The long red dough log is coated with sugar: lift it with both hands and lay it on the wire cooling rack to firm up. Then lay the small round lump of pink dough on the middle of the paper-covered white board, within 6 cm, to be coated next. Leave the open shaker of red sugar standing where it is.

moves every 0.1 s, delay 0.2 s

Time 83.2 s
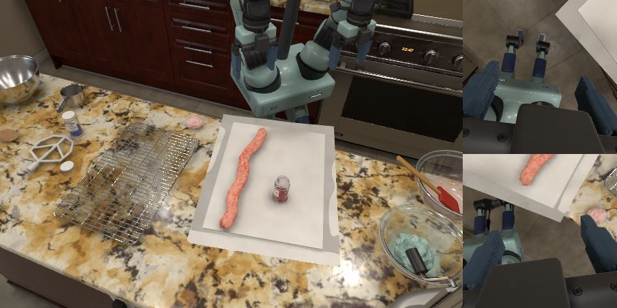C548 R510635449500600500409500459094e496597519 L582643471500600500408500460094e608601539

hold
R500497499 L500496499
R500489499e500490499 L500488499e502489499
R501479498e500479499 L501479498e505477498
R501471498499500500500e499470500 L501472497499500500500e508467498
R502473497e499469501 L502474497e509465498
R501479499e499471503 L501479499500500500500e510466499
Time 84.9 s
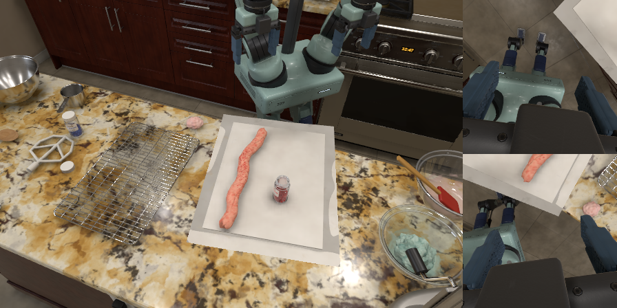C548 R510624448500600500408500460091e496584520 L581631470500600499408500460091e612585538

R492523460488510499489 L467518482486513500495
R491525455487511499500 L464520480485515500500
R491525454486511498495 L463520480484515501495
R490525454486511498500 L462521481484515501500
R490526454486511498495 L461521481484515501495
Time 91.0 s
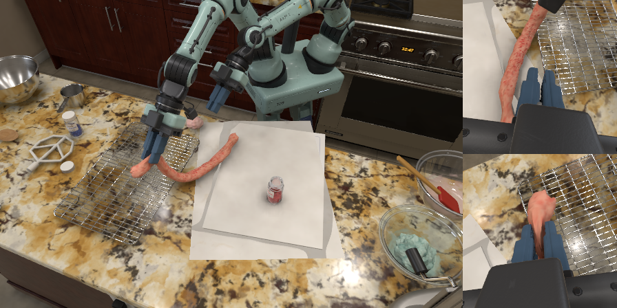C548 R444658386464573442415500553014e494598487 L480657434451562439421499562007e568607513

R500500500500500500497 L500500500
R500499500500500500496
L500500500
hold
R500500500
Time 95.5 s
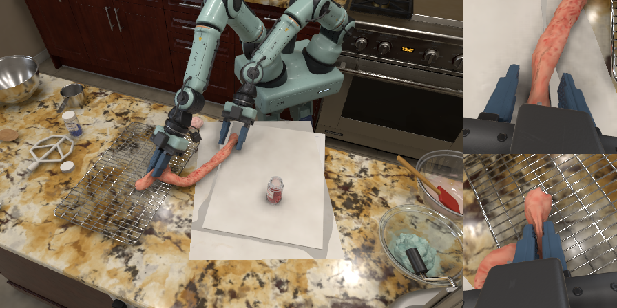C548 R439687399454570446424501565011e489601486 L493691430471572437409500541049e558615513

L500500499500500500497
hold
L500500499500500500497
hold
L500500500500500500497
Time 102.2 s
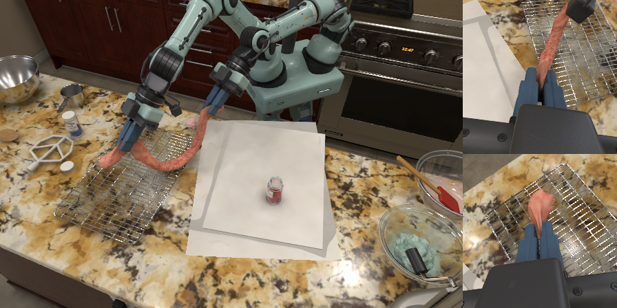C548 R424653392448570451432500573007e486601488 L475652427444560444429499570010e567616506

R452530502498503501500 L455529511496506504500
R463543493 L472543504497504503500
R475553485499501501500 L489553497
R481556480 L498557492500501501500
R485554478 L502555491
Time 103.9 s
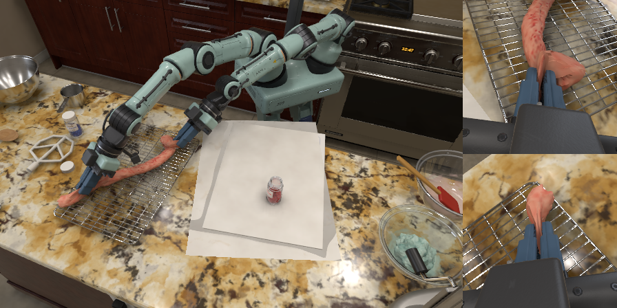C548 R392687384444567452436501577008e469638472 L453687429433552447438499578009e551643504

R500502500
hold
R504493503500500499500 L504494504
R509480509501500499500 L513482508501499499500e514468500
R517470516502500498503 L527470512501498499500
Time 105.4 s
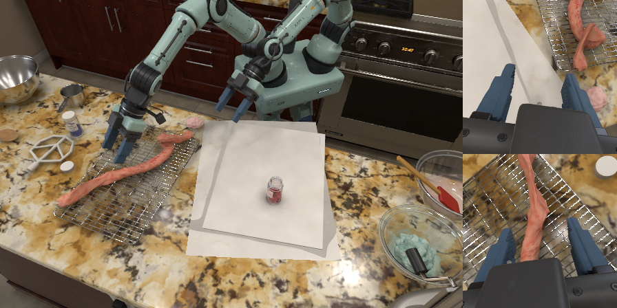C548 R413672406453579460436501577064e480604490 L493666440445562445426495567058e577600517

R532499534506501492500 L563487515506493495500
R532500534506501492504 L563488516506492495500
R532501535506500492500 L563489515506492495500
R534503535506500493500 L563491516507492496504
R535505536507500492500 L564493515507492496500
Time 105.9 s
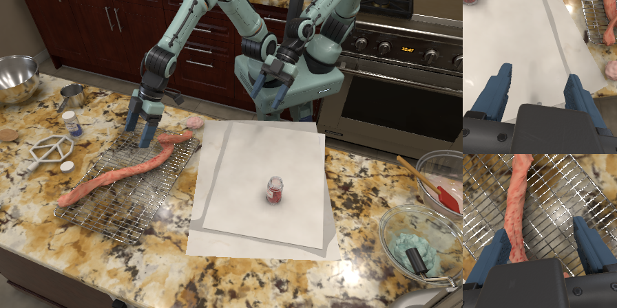C548 R427671421462586467437501577077e487594500 L521660447455571445418493558065e597589527

R536508537507501492503 L564495516507492496500
R536510539507500492500 L564497516506492496500
R537512540507500492500 L564499516506493496500
R538514540507500491500 L564502516507493496500
R537515539507501491500 L562503515507493496500
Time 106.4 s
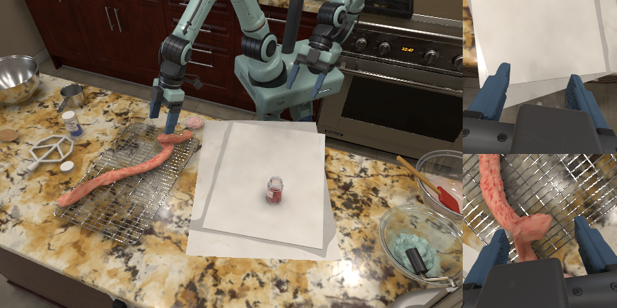C548 R443674438472593476437501578080e494587509 L550657455467578447411493546069e614585540

R535515537507501492500e517493514 L559504514506493496500
R531513533506500493500 L551504512505493496500
R525511527505500494500 L542503511504494497500
R517507518 L528502507503496498500
R509504509
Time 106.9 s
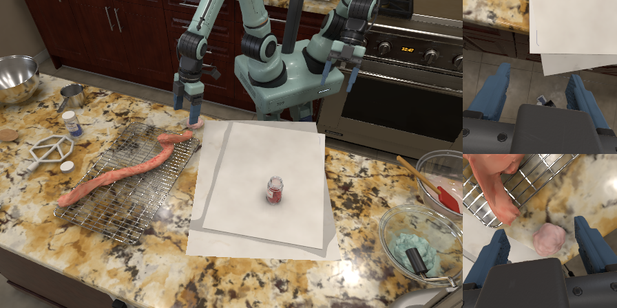C548 R459680455483598486438500578080e502583517 L577659462477584452407494535069e623584553

R503502503501500499500
L501500500
hold
hold
R499511499500500500493
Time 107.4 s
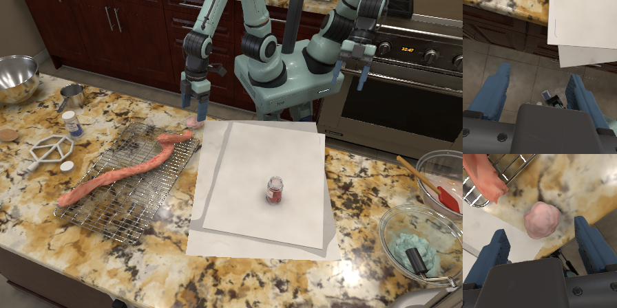C548 R463682460487599489438500578080e503582519 L584659464480586453405495532069e624584556

R499522499
R499528500
R499525500
R500519500
R500513500
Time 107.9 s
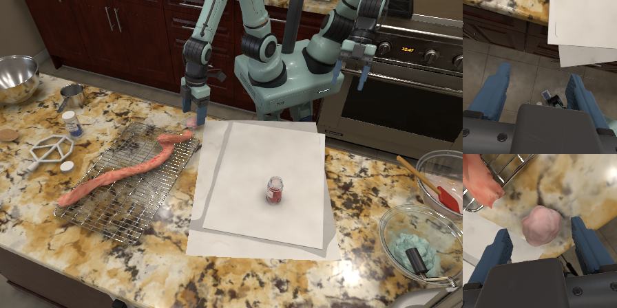C548 R463688460487599489438500578073e501583516 L584659464480586453405495532069e624584556

R500507500
hold
hold
hold
R500500500500500501468
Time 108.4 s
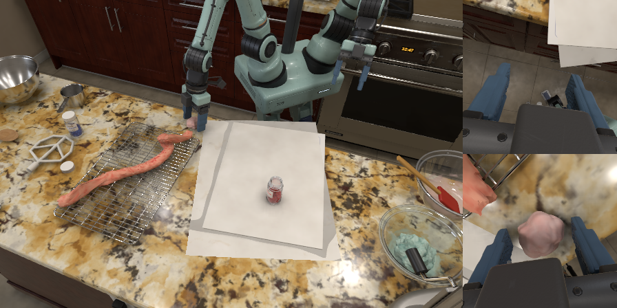C548 R463694460487599489437500578073e498585513 L584659464480586453405495532069e624584556

hold
hold
hold
R502492498500500500497
R506479495
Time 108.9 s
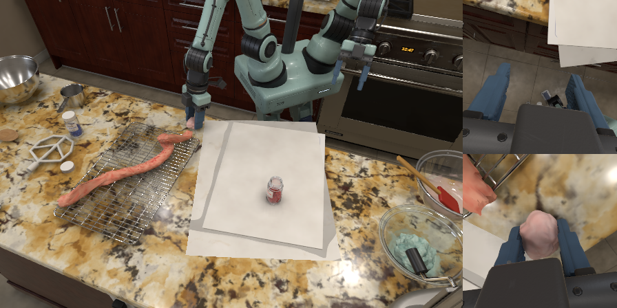C548 R463694460486598489438500578041e498585513 L584659464480586453405495532069e624584556

R509467492
R510463491 L500500500
R508470493
R505483496
hold
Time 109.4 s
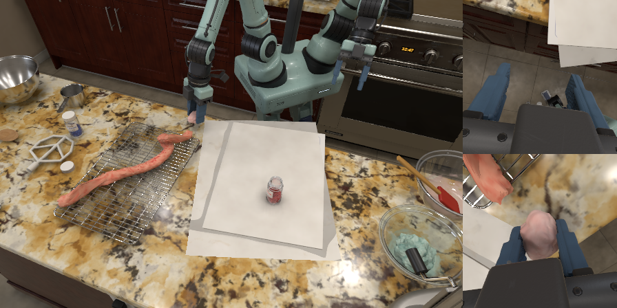C548 R465684458486598489438500578039e502583518 L584659464480586453405495532069e624584556

hold
hold
R514499486
R529498472
R543497460
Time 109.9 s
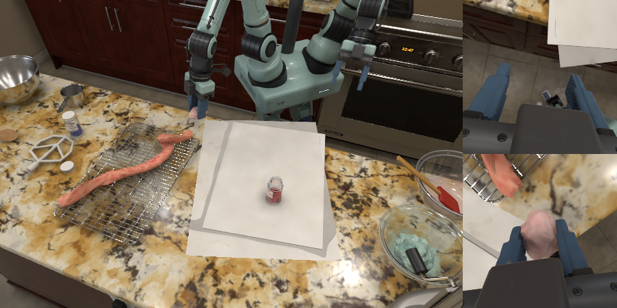C548 R466680457486598489438500578039e504582519 L584659464480586453405495532069e624584556

R548496456500500499500
R550497454
R550498454
R550499454
R550500454
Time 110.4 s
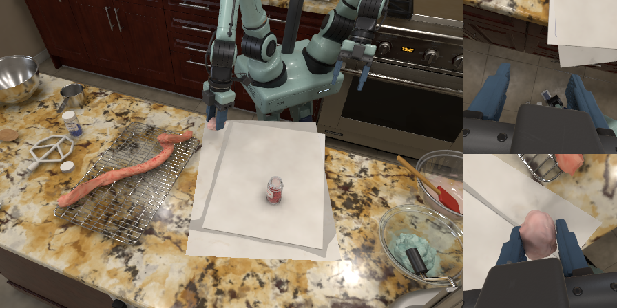C548 R484679441487599490438500578039e500584512 L584659464480586453405495532069e624584556

R550502454
R549504454
R549509455499500500497
R547515457499500500496e503534449
R538524465499500500509
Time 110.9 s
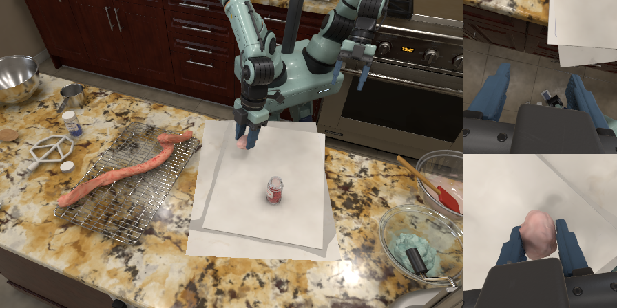C548 R507679420487599490438500578039e494594493 L584659464480586453405495532069e624584556

R527531474500500500497
R516529485
R508522492
R503511497499500500496
R501505499499500500497
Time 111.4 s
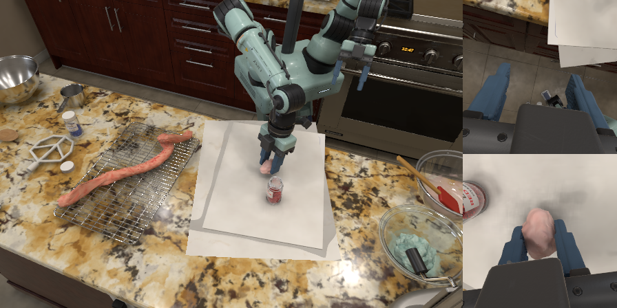C548 R523690406487599490438500578035e496607474 L584659464480586453405495532069e624584556

R501501500499499500497
hold
hold
hold
hold
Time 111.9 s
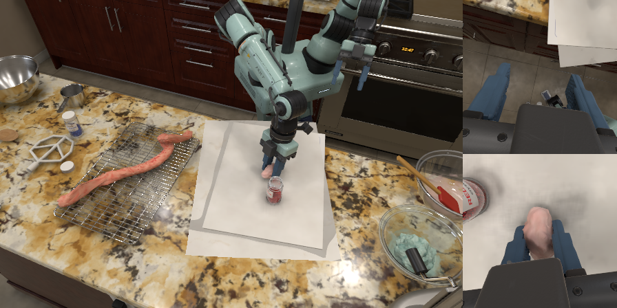C548 R524692405486598489437500578030e497609473 L584659464480586453405495532069e624584556

hold
R500500500500500500524
hold
hold
hold
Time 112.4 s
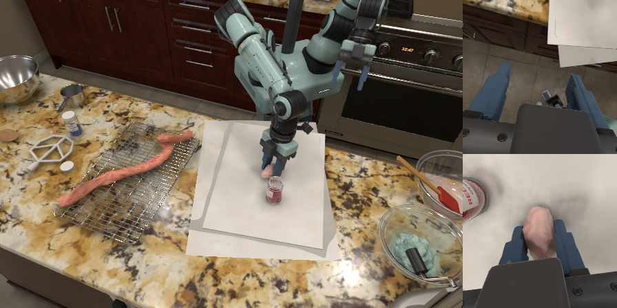C548 R524692405487598488437501578050e497609473 L584659464480586453405495532069e624584556

R500491500
R501475501
R501459507
R501451519
R500451532
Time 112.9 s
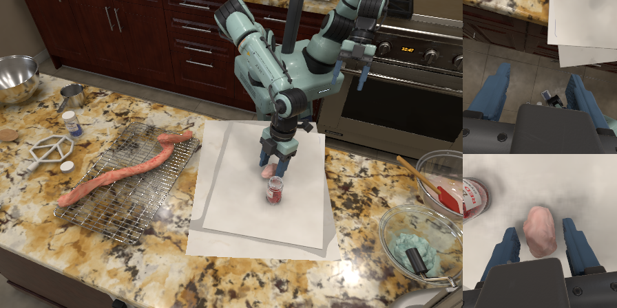C548 R524689405487598488437501578054e497607474 L584659464480586453405495532069e624584556

R499455542
R499460546
R498465546
R498471541
R498477534
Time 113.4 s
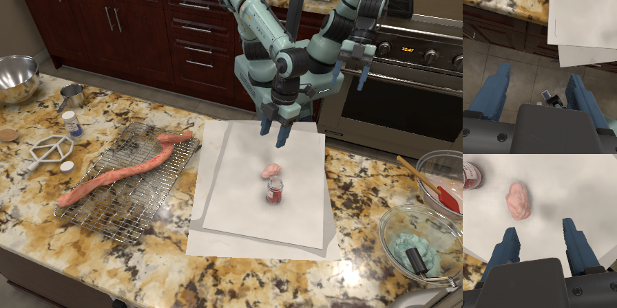C548 R523668419487598488437501578054e498594491 L584659464480586453405495532069e624584556

R499485523
R499493512
hold
hold
hold
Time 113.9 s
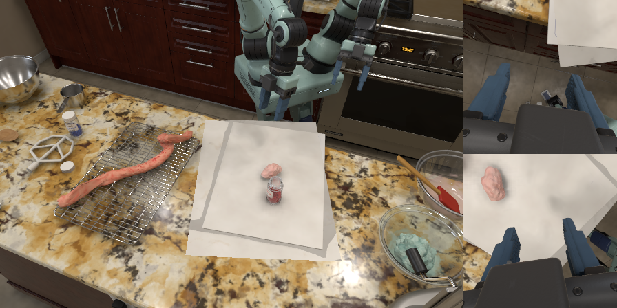C548 R523659433487598488437501578054e500586507 L584659464480586453405495532069e624584556

hold
hold
hold
hold
hold
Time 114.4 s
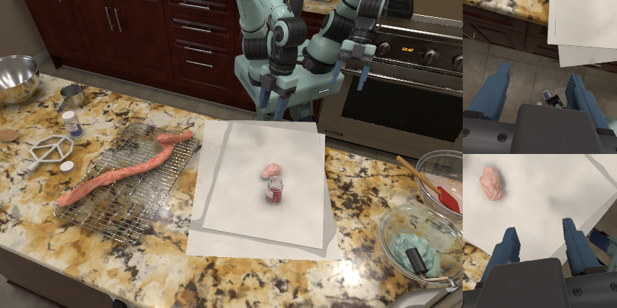C548 R522659433486598488437500578054e500586507 L584659464480586453405495532069e624584556

hold
hold
hold
hold
hold
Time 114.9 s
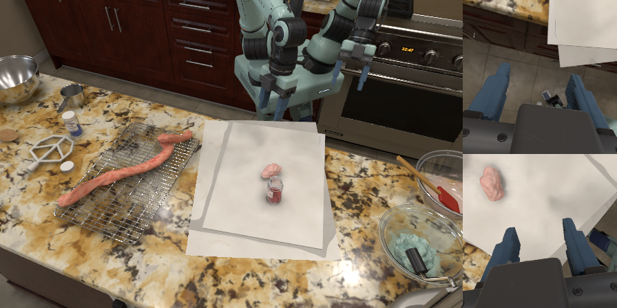C548 R522659433486598488437500578054e500586507 L584659464480586453405495532069e624584556

done
